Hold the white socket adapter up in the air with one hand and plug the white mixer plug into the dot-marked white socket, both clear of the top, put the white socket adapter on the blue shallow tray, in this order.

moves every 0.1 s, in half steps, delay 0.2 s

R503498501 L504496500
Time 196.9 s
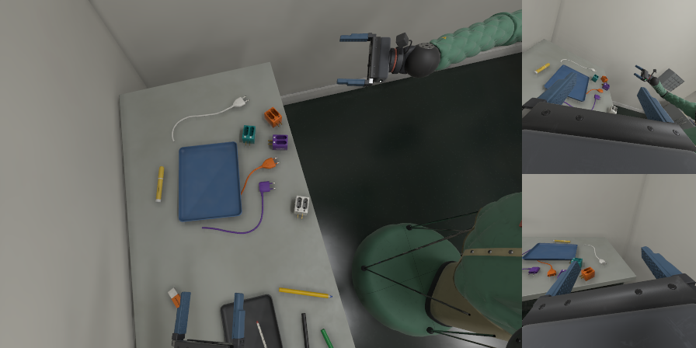C569 R547670396401507511507465593110e714688443 L471653244502507600594465501110e552704111

hold
L503498501
Re496500497 L503498501e497494504
Re498496496 Le500492504
Re500492496 Le503490505
R504502500e499492494 Le503490505
Re499492494 Le504486504
Re501490493 Le505484506
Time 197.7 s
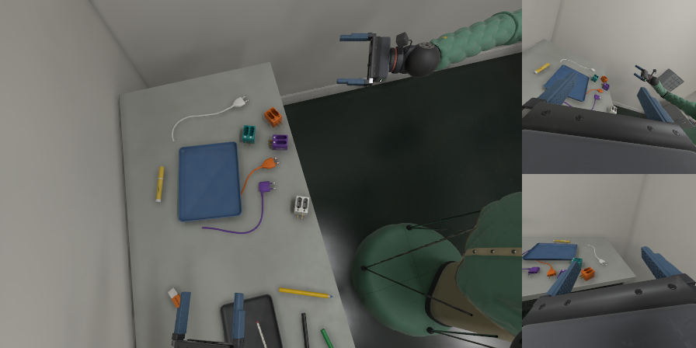C569 R547670396401507511507465593110e715687442 L471653244502507600594465501110e553703112

Re500488491 Le508484507
Re500486491 Le508482507
Re500486491 Le508482507
Re500486491 L503498501e508480507
Re500486491 Le509480509
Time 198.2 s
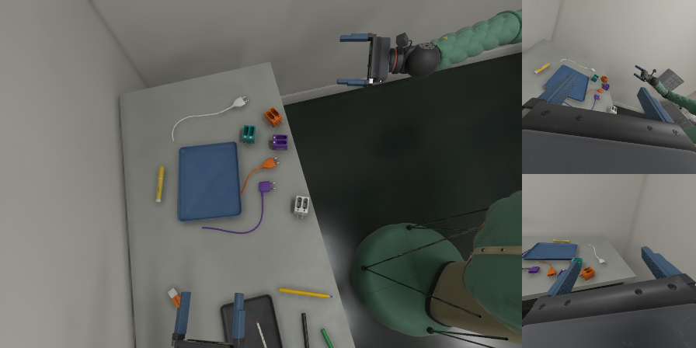C569 R547670396401507511507465593110e716683440 L471653244502507600594465501110e556700112

Re501484488 Le509480509
R503498501e501484488 Le509478509
Re501486488 Le509478509
Re501486488 Le509478509
Re500484487 Le509476509
